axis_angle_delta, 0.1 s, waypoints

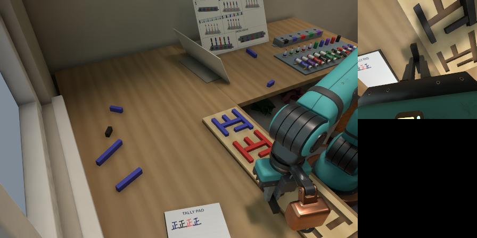R 170 562 72, 0 0 -100, -64 -77 0, 13. Base. Camera 92 987 644, 51 -56 -66, -74 -67 -1

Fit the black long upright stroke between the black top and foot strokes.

position: 0.3 -3.2 0.5; rotation: -0.02 0.00 -1.00 19.9; gripper: 0.0
base: 0.0 -0.1 0.1
